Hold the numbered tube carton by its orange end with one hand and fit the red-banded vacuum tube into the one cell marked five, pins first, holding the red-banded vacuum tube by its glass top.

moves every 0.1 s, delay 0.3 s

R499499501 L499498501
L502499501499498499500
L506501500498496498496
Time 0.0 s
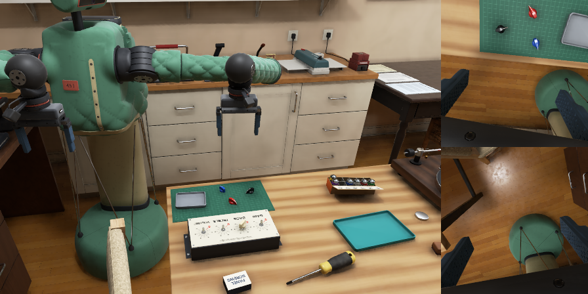C529 R382611438500600500400500494110e256570447 L514619480500600500400500495110e552598596

L514505499496492496500
L523509497493487493491
L531512496491483490500
L536514496489480489496
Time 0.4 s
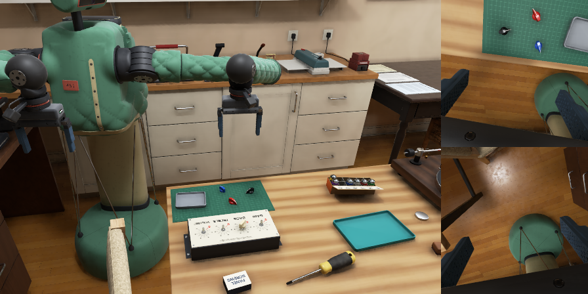C529 R382611438500600500400500495110e256570447 L517620480503600497401503489109e551599597

L538514496488478488500e496517510
L538514496488477487496e496519507
L536514496488477487500e497513506
L534514497488477488496
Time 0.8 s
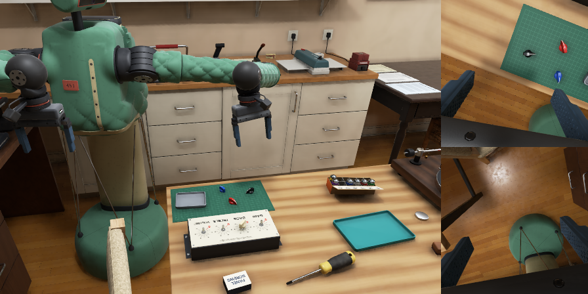C529 R382611438500600500400500495110e256570447 L531627478519597487409513462097e550605604

L533513498488477488500
L533512498488477487495
L531512498488478487500
L530512499488477487497e501501496
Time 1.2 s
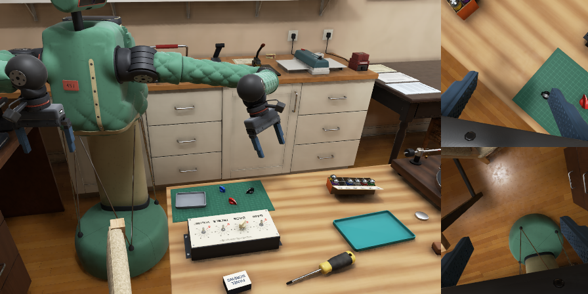C529 R382611438500600500400500495110e256570447 L546633476541589481430518431089e548611607

L531513500489478488500e501503492
L534515500490480489497
L538520499490482490500
L541525499491483490497
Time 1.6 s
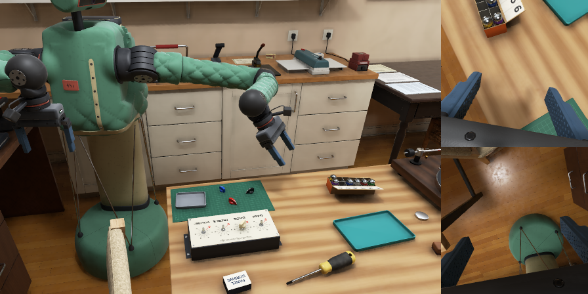C529 R382611438500600500400500495110e256570447 L559639475561578484458515410081e548613607

L540527500492484491500e505486487
L534525500492485491500
L525520501493487492500
L515513501495491494500
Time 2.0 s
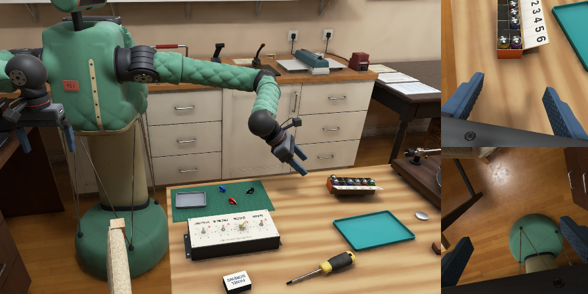C529 R382611438500600500400500495110e256570447 L576649474574567492483507402075e549612605

L507505502497495497500
hold
L499498501
hold
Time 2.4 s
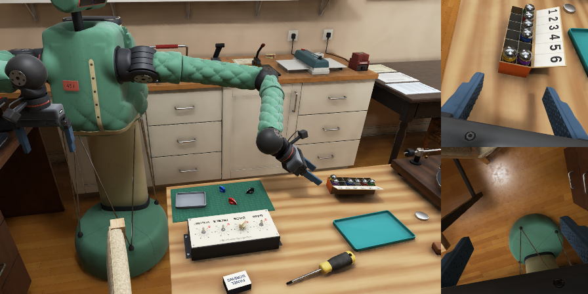C529 R382611438500600500400500495110e256570447 L584656474580560499498500400075e550609601

hold
hold
hold
L498497502
L498496502
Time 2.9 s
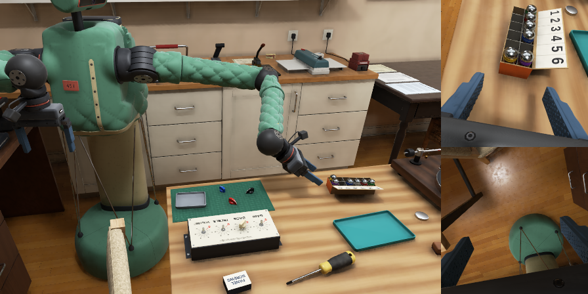C529 R382611438500600500400500495110e256570447 L584657474580560499498500400075e550609601

hold
hold
hold
L502501501
L506505501
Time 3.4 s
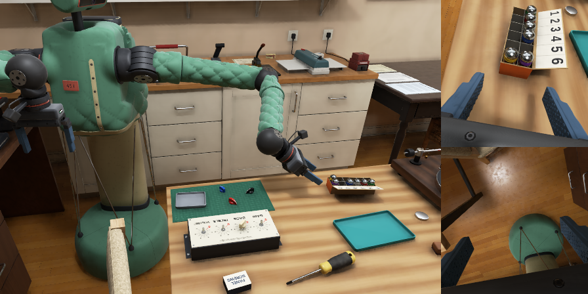C529 R382611438500600500400500495110e256570447 L584656474580560499498500400075e550609601

L513510500
L518513500500499500500
L519514500
L517513500
L516510500e503487490
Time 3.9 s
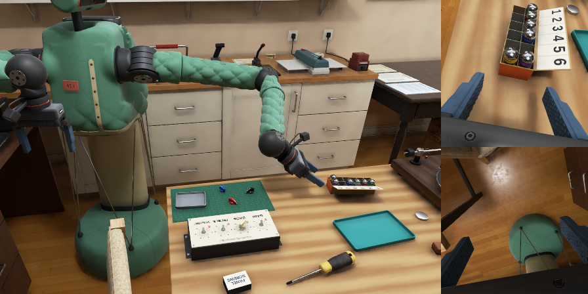C529 R382611438500600500400500495110e256570447 L588660474580560499498500400075e550608600

L514509501
L511507502
L508506502
L505502501
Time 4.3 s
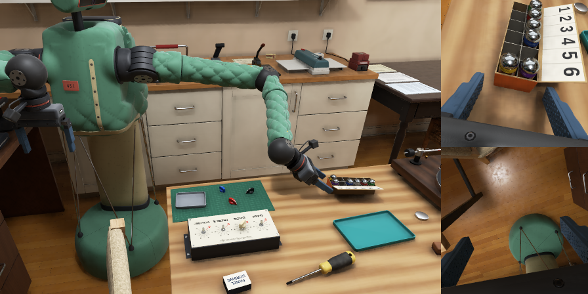C529 R382611438500600500400500495110e256570447 L595666474580560499499500400075e550606598

hold
hold
L498497501500500500491
hold
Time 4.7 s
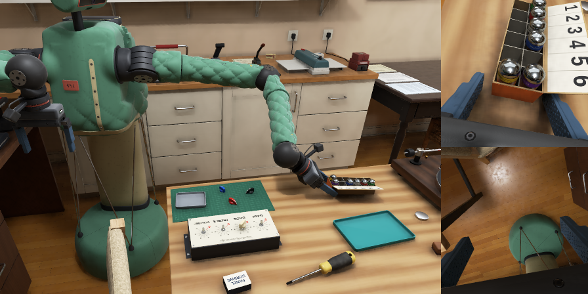C529 R382611438500600500400500495110e256570447 L599668474580560499499500400075e551606598

L499498501
L499498501500500500491
hold
L499498501500500500491
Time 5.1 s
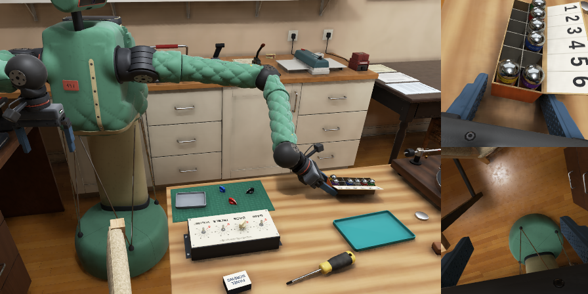C529 R382611438500600500400500495110e256570447 L599668474580560500499500400066e551606598

hold
L499498501500501500491
hold
hold
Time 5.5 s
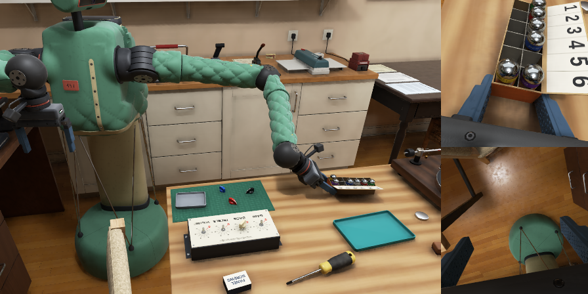C529 R382611438500600500400500495110e256570447 L599668474580560500499500400051e551606598

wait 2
L499494501
L499490501
L499484501
L499482501
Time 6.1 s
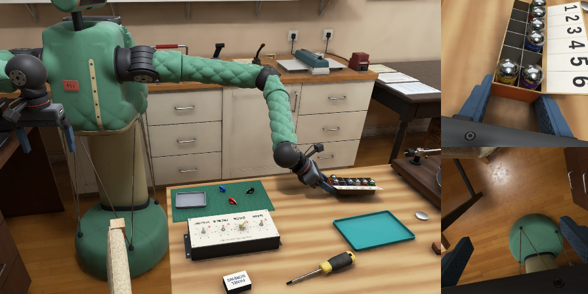C529 R382611438500600500400500495110e256570447 L599668474580560499499500400051e550606598

L499483501
L499487501
L499491501
hold
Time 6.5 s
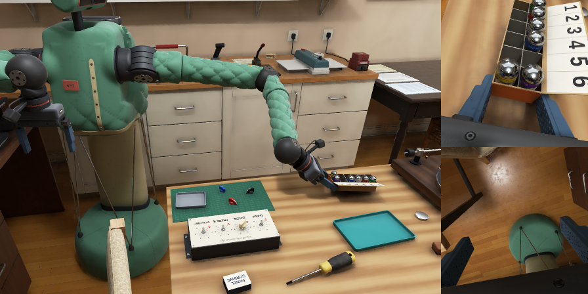C529 R382611438500600500400500495110e256570447 L599663474580561499499500400051e550608600

hold
hold
R502498501 L494496500499502499500
R506498501500501500495 L488493499499505499500
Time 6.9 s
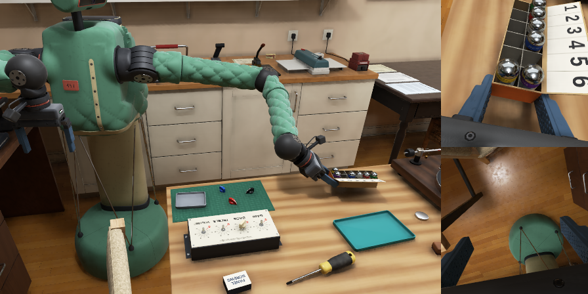C529 R382611438500600500400500495110e256570447 L599661474580560499499500400051e550608600

R513498501500502500500 L480490497500511500500e499501506
R519499501500503500489 L472488495500516500500e497506511
R526499501500504500500 L464486493500520500500e492523517
R532499500499505500493 L459485492500522500500e490528519
R536499500499505499500 L457486491500522499500e492520517
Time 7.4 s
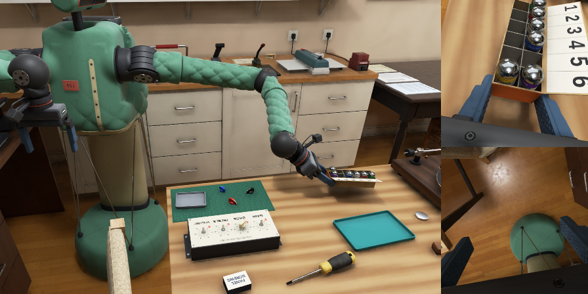C529 R386611438500600500400500496099e261570446 L593658473579560491488500401051e549612605

R537500500500506499493 L456487492499523499500e493512516
R538500500500506499500 L455487492499524500500e493509516
R538499501499506500492 L456488492500523500500
R538500501499506500500 L454490492500523500500e492517511
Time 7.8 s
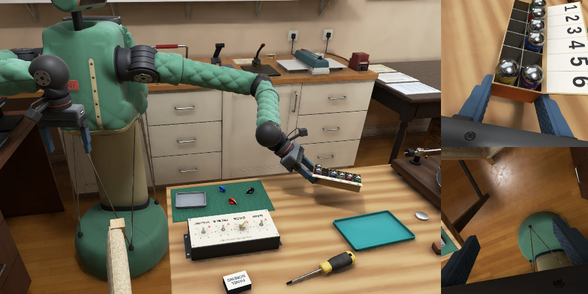C529 R400611438500600500400500504085e276569443 L576653469573560467458501409051e544622615

R539501500500507500491 L453491492500523500500e491521510
R539501499500507499500 L453492493499524500500e493512510
R539501500500508499491 L453492493499524500500e497499509
R538502500499508499500 L452494493499524500500e499495506
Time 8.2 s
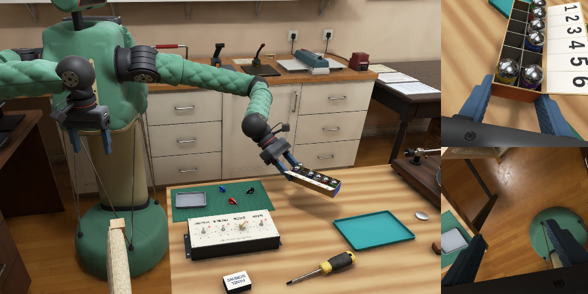C529 R415612437500600500401500513069e292568442 L558650466558560446431501427051e540629621

R538502500499508500489 L451494493500523500500e499501503
R537502500499508500500 L452496494500523500500
R539504500500509499493 L451498495500524500500e500501500
R537505500500508499500 L452498495499523500500e500503497
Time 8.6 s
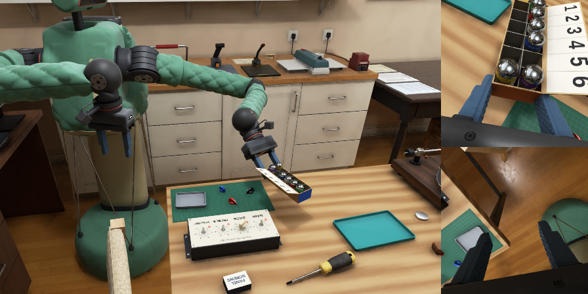C529 R432613437500600500403500524050e308567442 L539648462537560429411501454051e539629625

R537506500499506499497 L451498495499523501500e499508493
R537507500499505500500 L450498495500524501500e503500490
R537509501499504500496 L450498496500524500500e508487487
R533512501500503499500 L451498496500523500500e512479485
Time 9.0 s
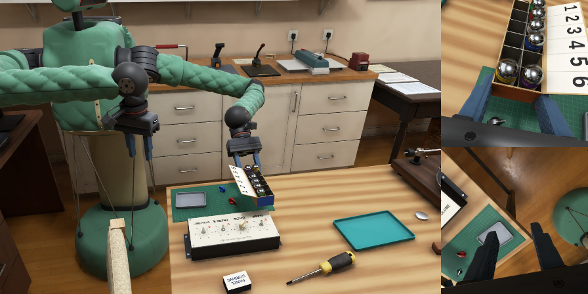C529 R448616436500600501406500535038e324568444 L519648460513560421401501485051e538631626

R530513501500502499497 L451498497500523500500e511483483
R523514501499503499500 L455497497500521500500e511484481
R516513501 L462498498500518501500
R509511501499502500500 L471498499500514501500
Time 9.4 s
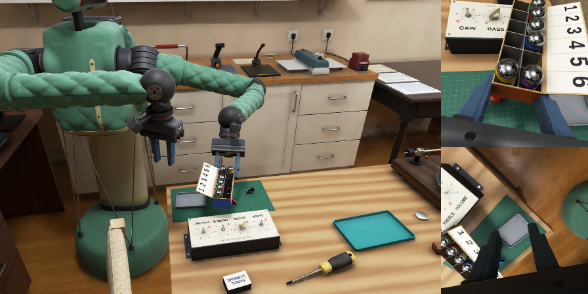C529 R464620436500600500408500540031e338571448 L499647458486560422402501518051e541626621

R505507501 L481498499500509500500
R501503502500501500500 L490498500500505500500
hold
hold
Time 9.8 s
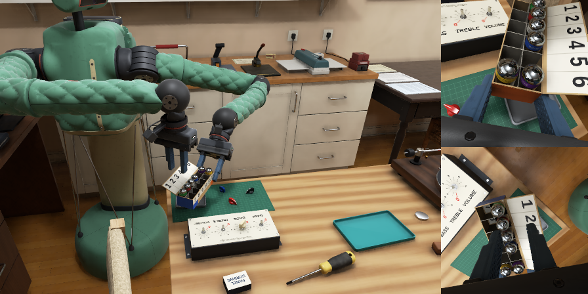C529 R470626436500600500410500543031e344573450 L485647457468560427409501541051e544622616

R499498501
hold
hold
R498497501
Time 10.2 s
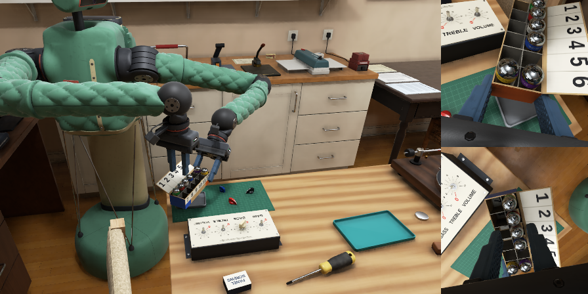C529 R471627436500600500410500543031e344574450 L484647457466561428410500543051e544621615

R498497502 L499498501499500501500
R498497502
hold
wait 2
R499503501
